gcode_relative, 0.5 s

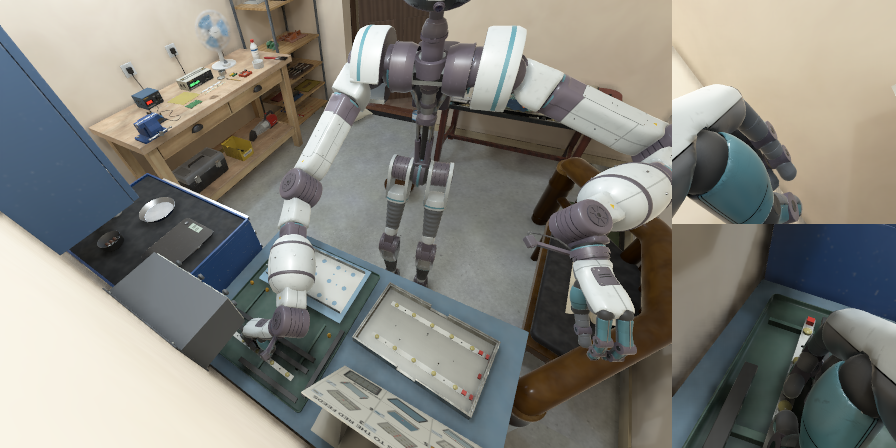R 855 -319 15, 29 -9 -95, -20 -98 3, 5, tips 24 40 133, 27 77 135, 9 54 92. L 664 472 331, 50 20 -84, -79 -29 -54, 14, tips 22 -41 153, 30 -75 155, 6 -76 155. Base. Camera 1038 142 992, -59 -33 -74, -38 92 -10

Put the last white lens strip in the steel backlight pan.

T1 G91 G1 X-0.2 Y0.1 Z-0.6 A0.0 B0.0 C0.0 S0.0
T1 M100 (thumb) 0.3 5.3 0.5
T1 M100 (index) 0.8 -2.6 -0.4
T2 G91 G1 X0.0 Y0.0 Z0.0 A0.0 B0.0 C0.0 S14.6
